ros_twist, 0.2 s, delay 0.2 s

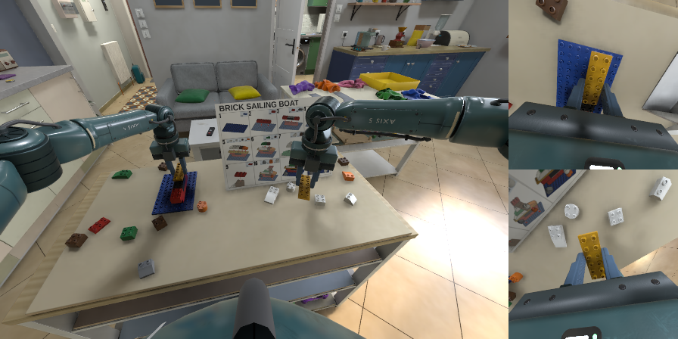R 499 -149 131, 1 1 -100, -24 -97 -1, 30. L 614 271 73, 0 0 -100, 16 -99 0, 30. Base. Head 0 40. Camera 114 0 503, 76 0 -64, 0 -100 0

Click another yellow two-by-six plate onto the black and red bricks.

right_twist: {linear: {x: 0.000, y: 0.000, z: 0.000}, angular: {x: 0.00, y: 0.00, z: 0.00}}
right_gripper: {position: 0.000}
left_twist: {linear: {x: 0.000, y: 0.000, z: -0.035}, angular: {x: 0.00, y: 0.00, z: 0.00}}
left_gripper: {position: 0.000}
cmd_vel: {linear: {x: 0.000, y: 0.000}, angular: {z: 0.00}}
head: {pan: 0.00, tilt: 0.00}
